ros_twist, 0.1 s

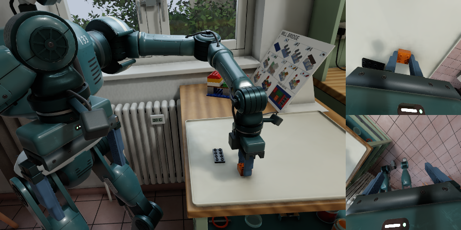R 376 -178 1075, 0 0 -100, 0 -100 0, 110. L 521 182 874, 0 1 -100, 59 -81 -1, 30. Base. Camera 636 -314 1315, -50 73 -47, 84 53 -9

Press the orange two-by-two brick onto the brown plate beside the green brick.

right_twist: {linear: {x: 0.000, y: 0.000, z: 0.000}, angular: {x: 0.00, y: 0.00, z: 0.00}}
right_gripper: {position: 0.110}
left_twist: {linear: {x: 0.000, y: 0.000, z: 0.094}, angular: {x: 0.00, y: 0.00, z: 0.00}}
left_gripper: {position: 0.001}
cmd_vel: {linear: {x: 0.000, y: 0.000}, angular: {z: 0.00}}
